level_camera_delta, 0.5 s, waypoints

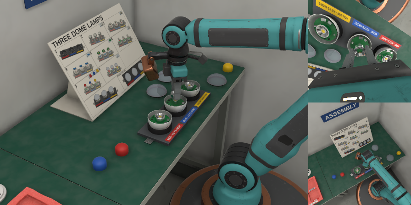R 74 725 1115, 0 100 0, 16 0 -99, 32. Camera 1612, 0 57 82, 100 0 0

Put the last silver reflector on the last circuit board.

R501522501501499500493
